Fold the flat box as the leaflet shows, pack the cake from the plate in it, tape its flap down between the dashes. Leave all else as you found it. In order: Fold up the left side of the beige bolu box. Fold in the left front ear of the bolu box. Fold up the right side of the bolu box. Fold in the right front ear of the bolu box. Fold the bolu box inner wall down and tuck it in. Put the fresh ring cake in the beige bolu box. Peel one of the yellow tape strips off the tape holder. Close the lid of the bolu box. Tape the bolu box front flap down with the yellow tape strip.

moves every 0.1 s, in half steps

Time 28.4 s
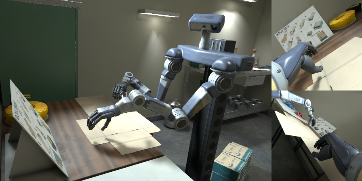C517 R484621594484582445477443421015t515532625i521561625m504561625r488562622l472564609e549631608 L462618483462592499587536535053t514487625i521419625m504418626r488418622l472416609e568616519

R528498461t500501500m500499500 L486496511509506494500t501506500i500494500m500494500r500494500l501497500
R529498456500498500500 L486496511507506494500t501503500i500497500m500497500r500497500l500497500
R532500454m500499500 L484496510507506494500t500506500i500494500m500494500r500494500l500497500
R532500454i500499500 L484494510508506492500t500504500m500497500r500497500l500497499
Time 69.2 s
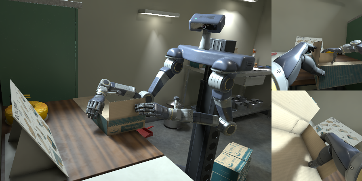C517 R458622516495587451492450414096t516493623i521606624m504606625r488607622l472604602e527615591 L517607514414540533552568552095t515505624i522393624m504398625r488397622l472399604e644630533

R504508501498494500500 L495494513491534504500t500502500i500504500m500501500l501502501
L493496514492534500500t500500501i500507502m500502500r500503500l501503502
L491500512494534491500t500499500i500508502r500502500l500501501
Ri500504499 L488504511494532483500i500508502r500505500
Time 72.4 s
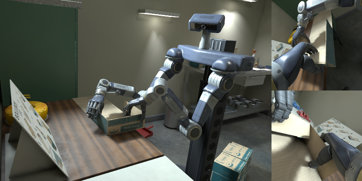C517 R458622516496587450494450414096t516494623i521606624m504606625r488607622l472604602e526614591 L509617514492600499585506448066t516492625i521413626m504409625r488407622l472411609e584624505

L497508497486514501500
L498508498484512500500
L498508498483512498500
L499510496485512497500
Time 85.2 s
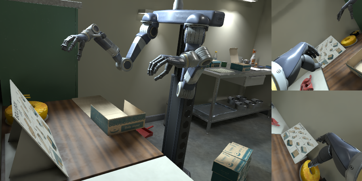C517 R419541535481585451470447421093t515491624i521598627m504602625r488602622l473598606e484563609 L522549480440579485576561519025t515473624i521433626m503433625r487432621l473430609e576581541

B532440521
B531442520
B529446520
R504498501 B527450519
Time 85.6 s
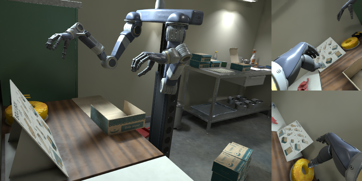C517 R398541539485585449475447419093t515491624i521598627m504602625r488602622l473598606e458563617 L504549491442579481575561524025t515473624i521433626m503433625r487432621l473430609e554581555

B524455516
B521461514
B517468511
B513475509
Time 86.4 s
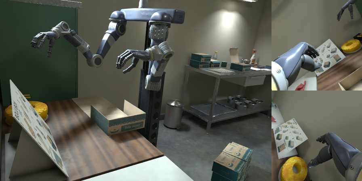C517 R380541542487585449480447418093t515491624i521598627m504602625r488602622l473598606e436563623 L489549500443579478574561528025t515473624i521433626m503433625r487432621l473430609e535581567

hold
hold
hold
hold
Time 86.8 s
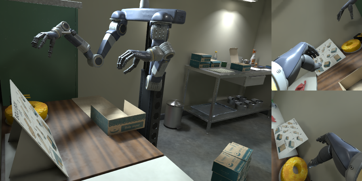C517 R380541541487585449480447418093t515491624i521598627m504602625r488602622l473598606e436563623 L489549499443579478574561528025t515473624i521433626m503433625r487432621l473430609e535581566

hold
hold
hold
R500504502i500506498 L504506501500502500500
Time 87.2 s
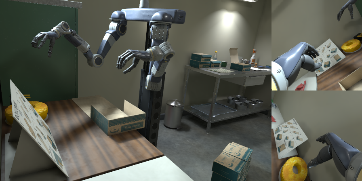C517 R380541542487585449480447418093t515491624i521598627m504602625r488602622l473598606e436563623 L489549499443579478574561528025t515473624i521433626m503433625r487432621l473430609e535581566

R498534500502504500500i500504499 L513540493500510498500
R496568499504508499500t500501500m500499500 L523576484500518498500
R495584497504508499500t500505501 L530594481502522498500
R493584497504508499500t500501500r500499500l499503499 L532596480501522496500
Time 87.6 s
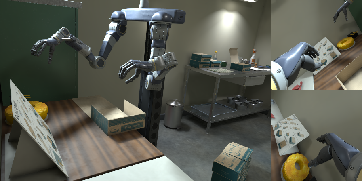C517 R379554541486586451476449417093t515493624i521601626m504602625r488602622l473598606e440568626 L493563497442580485577560520025t515473624i521433626m503433625r487432621l473430609e536581568

R493584497504508499500 L532596478499522496500
R495584497504508499500i500499500m500499500 L532596478499522496500
R495584497504508499500 L530596481499524496500
R493584497504508499500 L530596481499522494500
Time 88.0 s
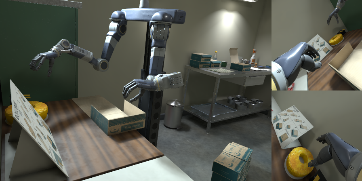C517 R377572540484588455470452417092t515493624i521600626m504601625r488602622l472601604e445572630 L500584492442581495581559506025t515473624i521433626m503433625r487432621l473430609e536580563

R493584497504508499500 L530596481501522494500
R493584497504508499500t500501500r500499500l500499500 L530596481501522494500
R495584497504508499500 L530596479499522496500
R495576497504508499500 L527588482499522496500
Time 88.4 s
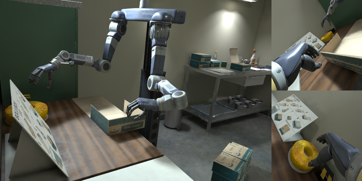C517 R376591539482589459465455418092t515494624i521600626m504601625r488601622l472600604e448574633 L506606487444583505583556492025t515473624i521433626m503433625r487432621l473430609e539577552

R498548500 L517554492
R498514502500502500500 L506518501500504498500
L501500504
L499496504500500498500
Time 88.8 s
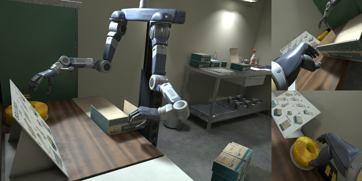C517 R375597539482590460463456418091t515494624i521600626m504601625r488601622l472600604e449574633 L509613486446583508582555487025t515473624i521433626m503433625r487432621l473430609e540575547

R501498504
hold
hold
hold
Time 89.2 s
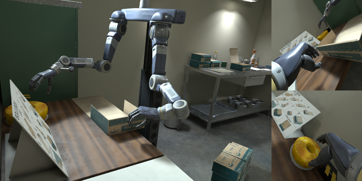C517 R375597539481590460463456418091t515494624i521600626m504601625r488601622l472600604e449574633 L508613486446584508583554487025t515473624i521433626m503433625r487432621l473430609e540575547

L498498502
hold
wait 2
R494520491513500493500i500499500m500499500r500499500
R490544482524502488500t500501500l500500501
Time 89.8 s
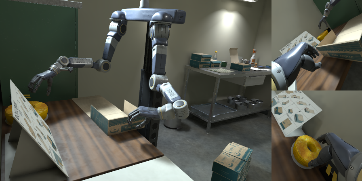C517 R375601537484593466461462416091t515494624i521600626m504600625r488600622l472600604e447573632 L508613486446584508583555487025t515473624i521433626m503433625r487432621l473430609e540575547

R489552480524502490500t500505501m500499500 L500500502
R491550486519500492500t500501500i500499500m500498500r500499500l500499501
R494546493511500495500t500504501
R498542498506500499500t500499500i500499500m500498500r500498500
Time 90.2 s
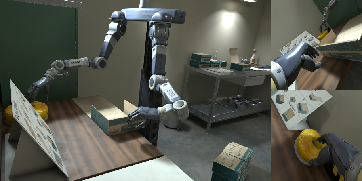C517 R373612535490597478459476412086t515497625i520598626m504598625r488599622l472599605e442568625 L508613486446584508583554487025t515473624i521433626m503433625r487432621l473430609e540575547

R498540500502500500500t500503500
R498540500t500499499i501499499m500499500l500499501
R500542500t500502500i500499500m500499500
R500538498t500498500
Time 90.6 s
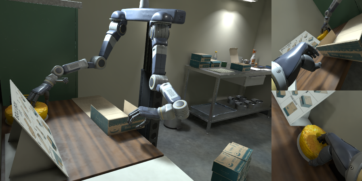C517 R373621534490597478459476412084t515498625i521597625m504597625r488598622l472598606e440567624 L508613486446584508583555487025t515473624i521433626m503433625r487432621l473430609e540575547

R500522500
R501508504
hold
Rt500503500i500497500m500496500r500497500
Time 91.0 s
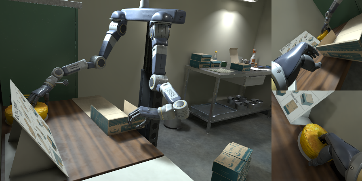C517 R372623534489597478459475412085t515497625i521597626m504597625r488598622l472599605e440566623 L508613486446584508583555487025t515473624i521433626m503433625r487432621l473430609e540575547

Rt500510500i500489500m500488500r500489500l500493503
Rt500510500m500488500r500489500
Rt500509500i501490500m500488500r500489500l500493503
Rt500509500i501489500m500495500r500490500l500492503
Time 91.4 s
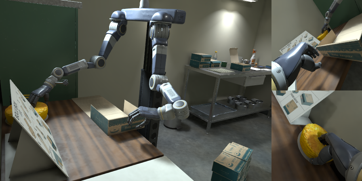C517 R372623534489597478459475412063t515506625i521587626m504583625r488585622l473595607e440566623 L508613486446584508583555487025t515473624i521433626m503433625r487432621l473430609e540575547

Rt500509500m500495500r500495500l500491502
Ri500496500m500496500r500495500l500489502
Rt500501500i499500500m500498500r500496500l499489501
Rt500502500i500499500m500499500r500495500l499498501
Rl500498501
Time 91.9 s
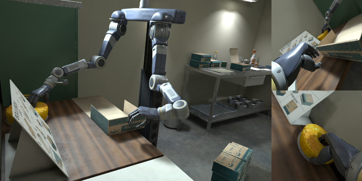C517 R372623534489597478460475412060t516507625i521584626m504579625r488579622l472588609e440566623 L508613486446584508583555487025t515473624i521433626m503433625r487432621l473430609e540575547

hold
Rl500498500
hold
R503500503502500498500 L499500504
R503490503507500494500l500497501 L491510514
R503478503515500493500 L483520524
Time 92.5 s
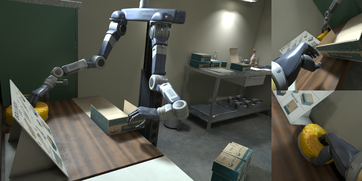C517 R373622534491598480459478411060t516507625i521584626m504579625r488579622l473589608e439565623 L508614487446584508583555487025t515473624i521433626m503433625r487432621l473430609e540575548

R503470503519500492500 L482524531
R503464503519500492500l500498500 L484524530
R505460505522500489500l500499500 L484520528
R508456506526500488500 L487512524
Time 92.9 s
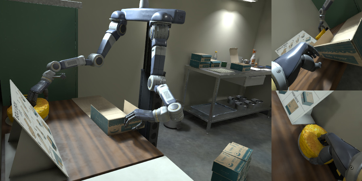C517 R374616535498600495458495409059t516507625i521584626m504579625r488578622l473587609e436561619 L504620493446584508583554487025t515473624i521433626m503433625r487432621l473430609e538578554

R508454508528500487500l500499500 L490506519
R510454510528500487500 L493500514
R513456513530500487500 L496498509
R517460519530500487500l500499500 L497498507
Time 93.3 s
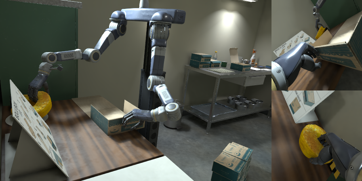C517 R376607537508598517459518411059t516507625i521584626m504579625r488578622l473586609e431552612 L502621495446584508583554487025t515473624i521433626m503433625r487432621l473430609e538579557

R523464528528500487500
R528466533526500488500l500499500 L501498504
R528466535526500488500l500498500
R528466533524500488500
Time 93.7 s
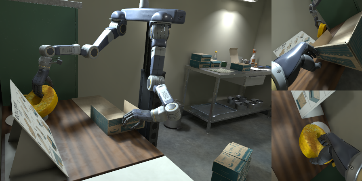C517 R382600544517592536462540417059t516507625i521584626m504579625r488579622l473585609e429546609 L502621496446584508583554487025t515473624i521433626m503433625r487432621l473430609e538579557

R527464527521500491500
R527460518517498492500l500498500
R528452504511496495500
R527446492505494497500
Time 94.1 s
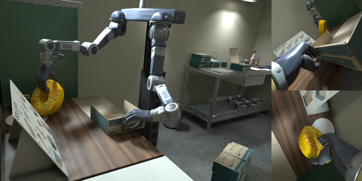C517 R388592548521585548465553422059t516507625i521584626m504579625r488579622l473582609e429542606 L502621496446584508583554487025t515473624i521433626m503433625r487432621l473430609e538579557

R527442484500492500500l500498500
R532442480498492500500
R540446478500490500500
R548450475500488500500l500498500
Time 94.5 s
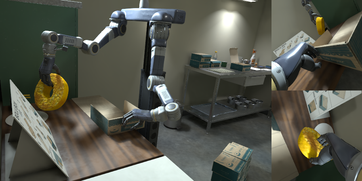C517 R394581543519585550471553421059t516507625i521585626m504579625r488579622l473581609e431539603 L502621496446584508583554487025t515473624i521433626m503433625r487432621l473430609e538579557

R555454473500488500500
R563456471498486500500
R567460472498484500500
R570462474500484500500
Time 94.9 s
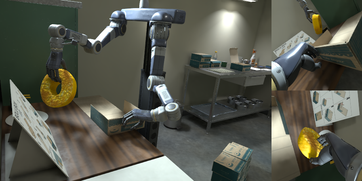C517 R407572536513585551479553418059t516507625i521585626m504579625r488579622l473579609e436536598 L502621496446584508583554487025t515473624i521433626m503433625r487432621l473430609e538579557

R572464475500484500500
R573468477500484500500
R576474481498484500500
R578478484498482500500
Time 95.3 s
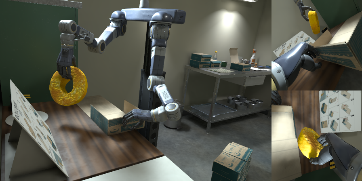C517 R423566530506585553489553416059t516508625i521585626m504579625r488579622l473579609e443534594 L502621496446584508583554487025t515473624i521433626m503433625r487432621l473430609e538579557

R579484488500482500500
R582488489500482500500
R583492493500482498500
R583494495498482498500e545508492
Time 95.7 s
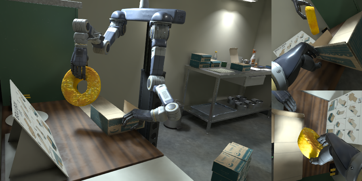C517 R440564527499585553501553415059t516508625i521585626m504579625r488579622l473579609e451535592 L502621496446584508583554487025t515473624i521433626m503433625r487432621l473430609e538579557

R584496499498482500500
R582498502500484500500
R579500504500484500500
R578502509498484500500
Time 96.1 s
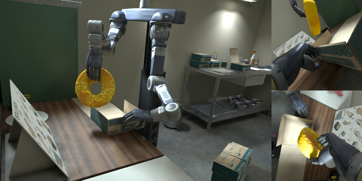C517 R458564526492585553512553416059t516508625i521585626m504579625r488579622l473579609e461538591 L502621496446584508583555487025t515473624i521433626m503433625r487432621l473430609e538579557

R575504514498484500500
R571504516500484498500
R570506519500484498500
R570506521500484500500
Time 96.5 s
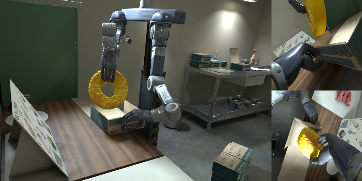C517 R473566529486585551523553418059t516508625i521585626m504579625r488579622l473579609e468542592 L502621496446584508583554487025t515473624i521433626m503433625r487432621l473430609e538579557

R570508521500484500500
R564506520498486500500
R540504515498492500500
hold
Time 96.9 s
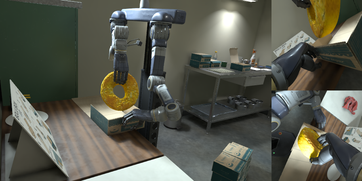C517 R486568532481585549530553421059t516508625i521585626m504579625r488580622l473579609e474545594 L502621496446584508583555487025t515473624i521433626m503433625r487432621l473430609e538579557

hold
hold
hold
hold
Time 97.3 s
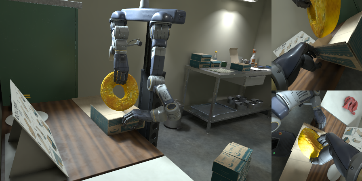C517 R486568532481585549530553421059t516508625i521585626m504579625r488580622l473579609e474545594 L502621496446584508583554487025t515473624i521433626m503433625r487432621l473430609e538579557

hold
hold
L501498504
hold
hold
